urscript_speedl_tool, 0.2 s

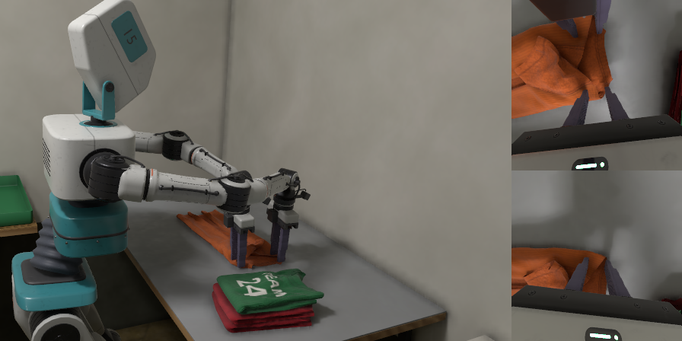R 125 707 1565, -2 100 5, 43 5 -90, 39. L -1 706 1504, 4 100 7, 43 5 -90, 40. Base. Camera 725, 2 27 96, 100 -8 0

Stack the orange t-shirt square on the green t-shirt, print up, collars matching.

speedl(in_tool([0.000, 0.001, 0.017, 0.00, 0.00, 0.00]), a=5) # right
rq_move(177) # right
speedl(in_tool([-0.006, -0.001, 0.014, 0.00, 0.00, 0.00]), a=5) # left
rq_move(176) # left
set_base([0.000, 0.000, 0.00])
